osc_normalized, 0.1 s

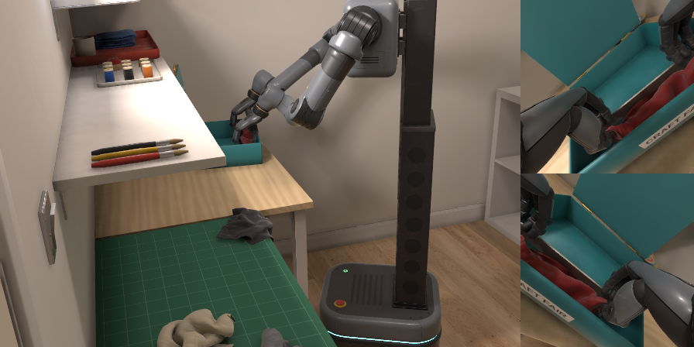R 574 -215 837, -1 -1 -100, 93 36 -1, 17, tips 17 32 122, 25 65 124, 6 65 124, -14 65 121. L 512 -32 837, -1 -1 -100, -97 -26 1, 17, tips 17 -31 123, 25 -63 124, 6 -66 124, -14 -62 121. Base. Camera -40 2013 1581, 22 -90 -38, -97 -22 -6

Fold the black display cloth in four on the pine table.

[0.000, 0.000, 0.020, 0.000, 0.000, 0.000, 0.47, 0.000, 0.000, 0.000, 0.000, 0.000, 0.000, 0.000, 0.000, 0.000, 0.000, 0.000, 0.000, -0.002, 0.002, 0.021, 0.000, 0.000, 0.000, 0.47, 0.000, 0.007, 0.002, 0.000, -0.008, 0.002, 0.000, -0.006, 0.000, -0.003, -0.008, 0.000, 0.000, 0.000, 0.000]
